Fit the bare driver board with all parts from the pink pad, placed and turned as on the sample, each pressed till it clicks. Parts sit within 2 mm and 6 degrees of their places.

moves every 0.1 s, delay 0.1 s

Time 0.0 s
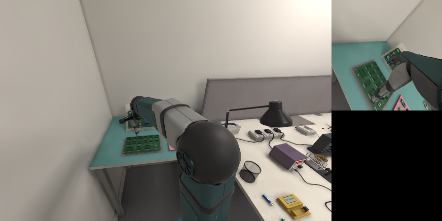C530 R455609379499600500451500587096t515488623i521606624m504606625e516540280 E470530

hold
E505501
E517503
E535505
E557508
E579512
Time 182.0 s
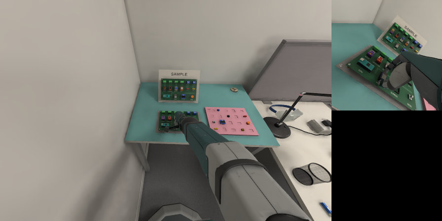C549 R515642341489599511506490599017t515525625i515570626m507544565e529545233 E583549

Rt500498500m500500506
Rm500500506
R500496500i500499500
R500489500
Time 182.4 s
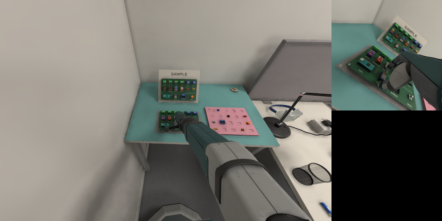C549 R515642341489599511506490599022t515521625i515573625m507543572e529545233 E583549

R500487494497500500500
R499491483492500499500m499500501
R499496481491500499500
R499499489494500499500m500500501
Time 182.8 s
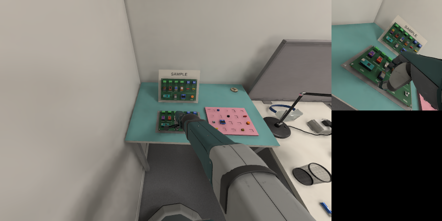C549 R515638336489599504505497600022t515521625i515572625m506543574e529543230 E583549

R500501498
hold
R500500500500500500500
hold
hold
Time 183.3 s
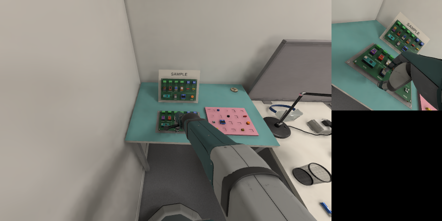C549 R515638335489599501505500600022t515521625i515572625m507543574e529542229 E583549

R500503499
R500506499
R500511498
R500515498
R500518497
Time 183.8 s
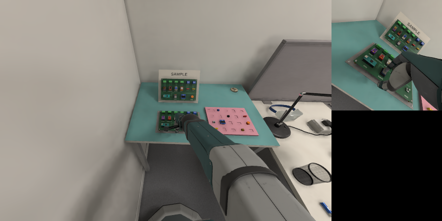C549 R515639335489599502505499600021t515521625i515571625m507543574e529543230 E583549

R500519497i500501501
R499520496
R499518497i500502502
R499508498i500502502
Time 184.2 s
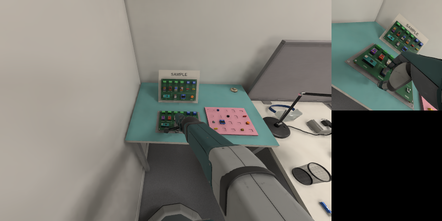C549 R515640336489599505505496600021t515521625i515571624m506543574e529543231 E583549

R499496499
R499488500i499502501
R499481501
R500485500i500499500
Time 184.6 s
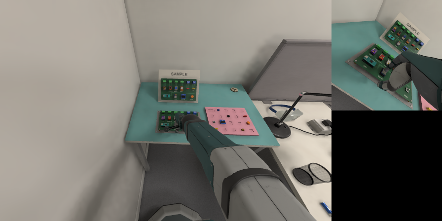C549 R515638335489599501505499600022t515521625i515573626m507543574e529542228 E583549

Ri500499499
hold
hold
hold
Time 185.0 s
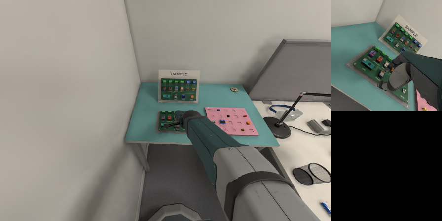C549 R515634335489599501505500600022t515521625i515572625m507543574e529541227 E583549

B507500500
B520500500
B535500500
B546500500
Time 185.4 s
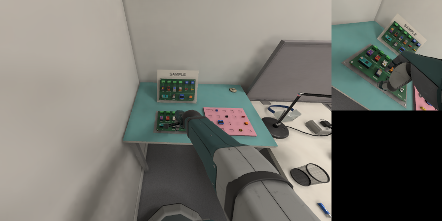C549 R515634335490599501505500600022t515521625i515572625m507543574e528541227 E583549

B555500500
B561500501
B563500501
B561500501
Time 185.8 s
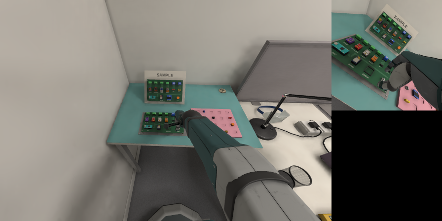C549 R515634335489599501505500600022t515521625i515572625m507543574e526541227 E583549

B555500500
B546500500
B534500500
B521500500
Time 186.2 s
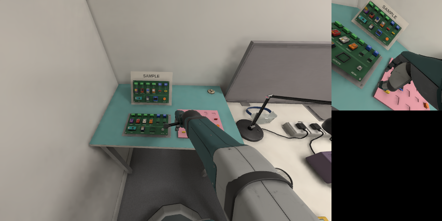C549 R514634335489599501505500600022t515521625i515572625m507543574e527541227 E583549

hold
hold
hold
hold
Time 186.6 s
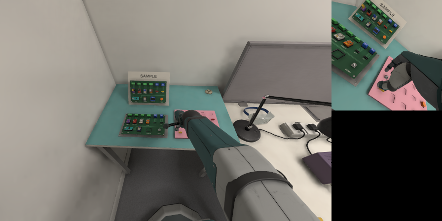C549 R515634335490599501505500600022t515521625i515572625m507543574e530541227 E583549

R515500505500500498500t500498500i500502500
R528500511501501496500
R536500514501501496500
R536500514501501496500
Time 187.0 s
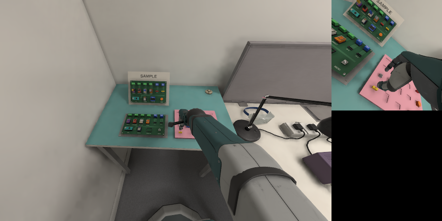C549 R522634338493600501506499600024t515520625i515574625m507543574e531542229 E583549

R532506511500500496500
R526513509500499496500
R516515506501499497500
R507512502
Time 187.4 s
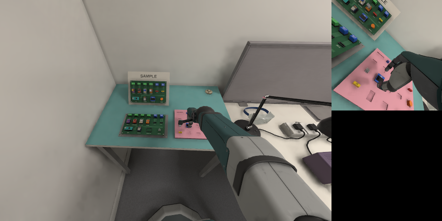C549 R534638342498600501506499600024t515520625i515574625m507543574e534545233 E583549

R502507500
hold
R500501500
R500501499
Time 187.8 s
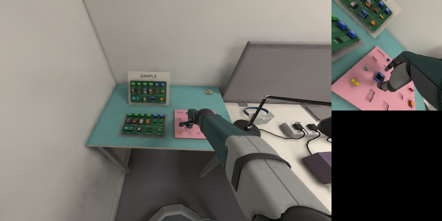C549 R535640342499600502505498600024t515520625i515574625m507543574e535546235 E583549

hold
hold
hold
R500506500
R499512500499500500500
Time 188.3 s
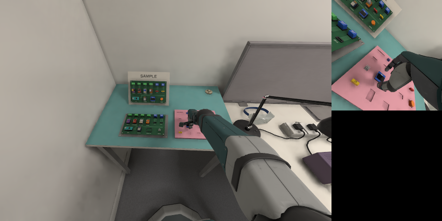C549 R535641342499600502506498600024t515520625i515574625m507543574e535546235 E583549

R499512500
R499506500
hold
hold
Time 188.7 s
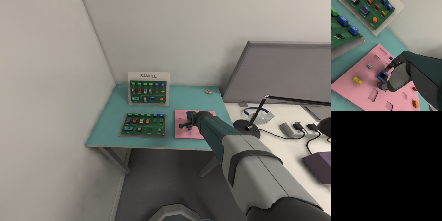C549 R535644342499600501505499600024t515520625i515574625m507543574e535547237 E583549

Rt501500500
hold
Rt501506500i500495500
hold
R500501500i500495500
Rt500505500i500495500
Rt500505500i500495500
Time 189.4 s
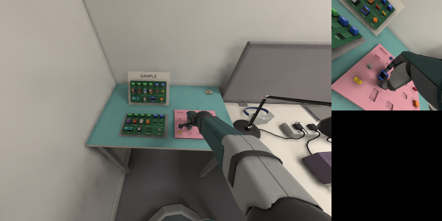C549 R535644342499600501505499600018t515524625i515570625m507543574e535547237 E583549

Rt500506500i500495500
Rt500504499i500497499m500500499
Rt501508498i501494498m500500497
hold
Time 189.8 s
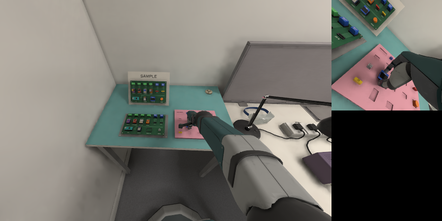C549 R535644342499600501505499600015t515525625i515567626m507543574e535547237 E583549

R500499500t501509498i501493499m500500497
R500494500m500500497
R500487500i501492498m500500497
R499480499501500500500m500500497
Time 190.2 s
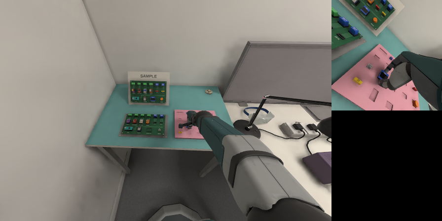C549 R535644342499600501505499600014t515526625i515567626m507544570e535547236 E583549

R494477498502501501500
R489479496502501502500t500508498m500500497
R488487495501500502500
R490495496
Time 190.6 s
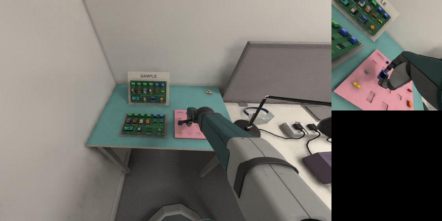C549 R532635342497600503506497600014t515526625i515567625m507544567e534544232 E583549

R494499499m500501498
hold
hold
hold
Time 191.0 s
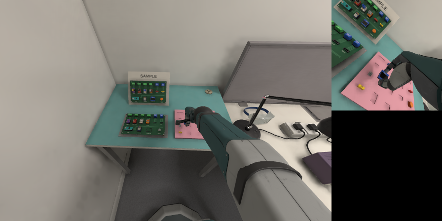C549 R529634341496600503506497600015t515526624i515567625m507545564e533543231 E583549

B497500500
B487500500
B473500500
B459500500
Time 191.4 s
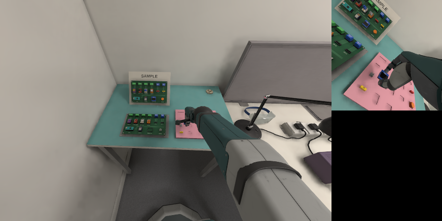C549 R529634341496600503506497600015t515526624i515567625m507545564e534543231 E583549

B449500500
R500500499 B442500500
B438500500
B438500500
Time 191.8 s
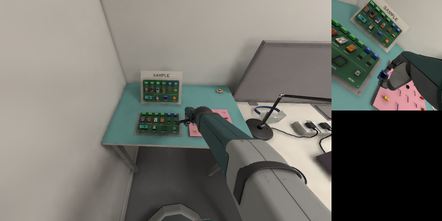C549 R529634341496600503506497600015t515526624i515567625m507545564e536543231 E583549

B443500500
B451500500
B461500500
B474500500
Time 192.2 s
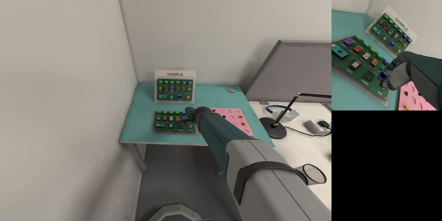C549 R530634341496600503506497600015t515526624i515567625m507545564e535543231 E583549

hold
hold
hold
R498504499499499500500 B499500500
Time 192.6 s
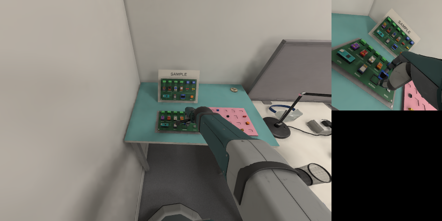C549 R529634341496600503506497600015t515526624i515567625m507545564e533543231 E583549

R496509499
R497511499499499500500
R499510500
R500507500
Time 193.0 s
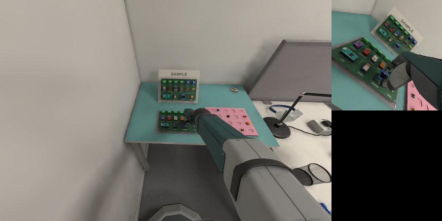C549 R529637340497600502505498600015t515526624i515567625m507545564e533544232 E583549

R500504500
hold
hold
hold
R500504500
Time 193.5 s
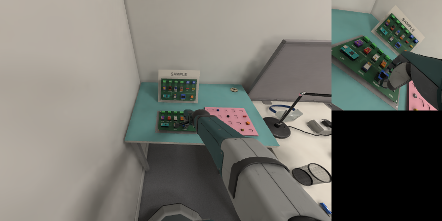C549 R529639340497600502505498600015t515526624i515567625m507545564e533545233 E583549

R500508500
R500508500
R500504500
hold
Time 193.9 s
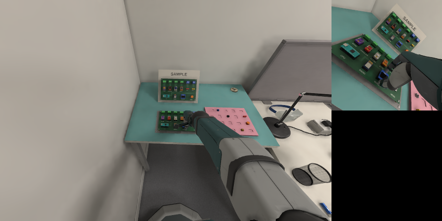C549 R529642341497600502505498600015t515526624i515567625m507545564e533545234 E583549

R500501500
Rt502508499
hold
hold
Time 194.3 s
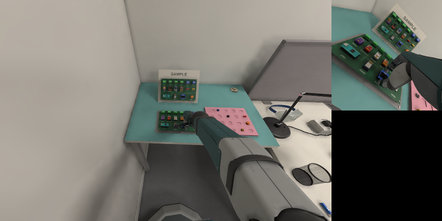C549 R529642341497600502505498600015t516526625i515566625m507545564e533545234 E583549

hold
R501500500
hold
hold
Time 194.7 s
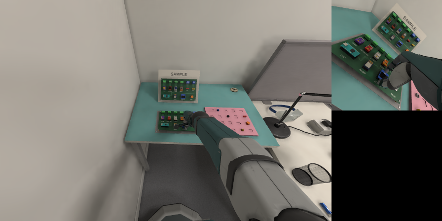C549 R529642341497600502505498600015t516526625i515566625m507545564e533545234 E583549

Rt500509498
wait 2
Rt500504499i501496499
Rt501500500i500499500
Rt500498500i500502500
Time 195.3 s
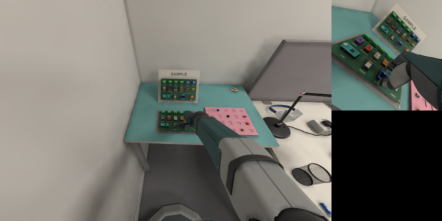C549 R529642341497600502505498600015t516526625i515567625m507545564e533545234 E583549

Rt500496500i500504500
Rt500494500i500506500m500499503
Rt499496500m500499505
Ri500502500m500500506
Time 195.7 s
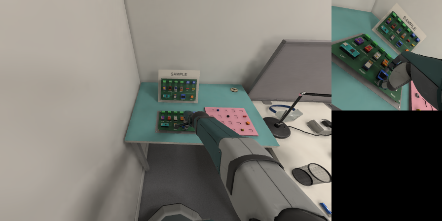C549 R529642341497600502505498600021t516522625i515571625m507544565e533545234 E583549

Rt499500499m499500506
R500497500m499500505
R500490500
R500487493
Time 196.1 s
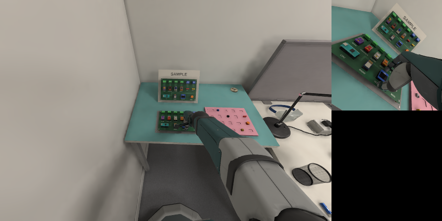C549 R529642341497600502505498600024t515520624i515573625m506544572e533545234 E583549

R499491481498501501500
R499497479
R500499488499500500500
R500500497
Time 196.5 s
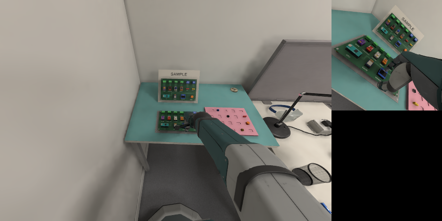C549 R528638335496600501506500600024t515520624i515573625m506544574e533542229 E583549

hold
hold
Rt500501500
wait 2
R500503499
R500507498
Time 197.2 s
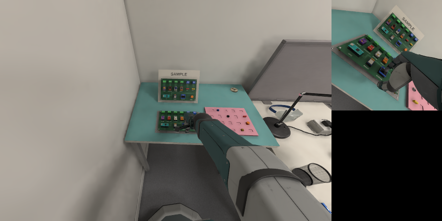C549 R528638334496600500505500600023t515521624i515573625m506544574e533542228 E583549

R500512498
R500516497
R500519497
R500520496
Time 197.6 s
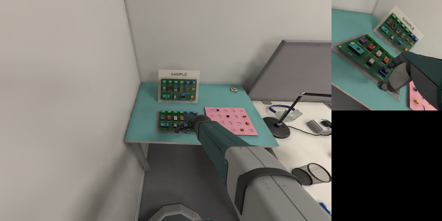C549 R528640335496600503505498600023t515521624i515572625m506544574e533542230 E583549

R500520496
R500518497
R501508498i500501502
R501496500
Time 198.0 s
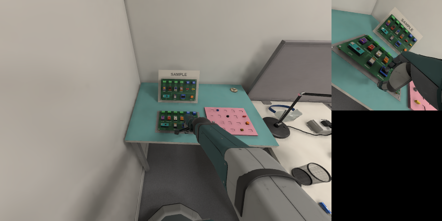C549 R528640335496600505505495600023t515521624i515573624m506544574e533542230 E583549

R500487501
R500480501
R500485499i500499499
hold
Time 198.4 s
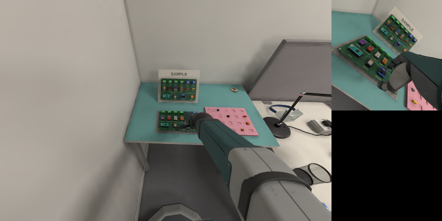C549 R528635334496600501505499600024t515521624i515574626m506544574e533541227 E583549

hold
hold
B501500500
B507500500
